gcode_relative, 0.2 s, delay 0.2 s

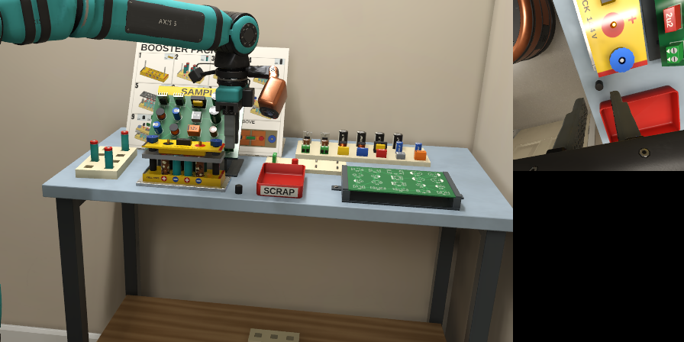R 526 -357 967, 0 0 -100, 100 -6 0, 30. Camera -696 -525 1312, 94 9 -32, 10 -99 3

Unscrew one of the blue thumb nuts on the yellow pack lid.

G91 G1 X9.8 Y44.5 Z13.0 A-0.1 B-0.2 C-6.0 S35.7
